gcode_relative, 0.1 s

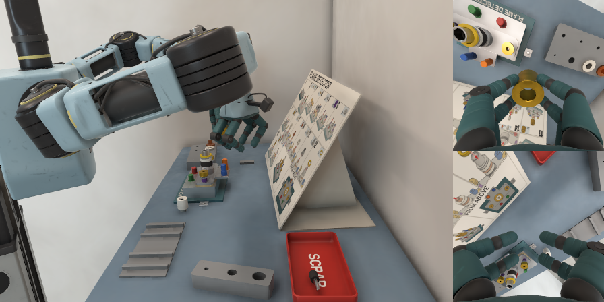R 430 -166 166, 0 -1 -100, -94 -34 0, 27, tips 19 -22 110, 19 22 109, -19 22 109, -19 -22 109. L 518 131 141, 0 -1 -100, 17 98 -1, 25, tips 20 20 129, 19 -22 130, -19 -22 131, -19 21 131. Base. Camera 82 -861 423, 39 87 -31, 90 -43 -8

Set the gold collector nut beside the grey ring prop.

T1 G91 G1 X0.0 Y0.0 Z0.0 A0.0 B0.0 C0.0 S26.9
T2 G91 G1 X15.3 Y14.2 Z-10.0 A0.0 B0.0 C0.0 S10.3
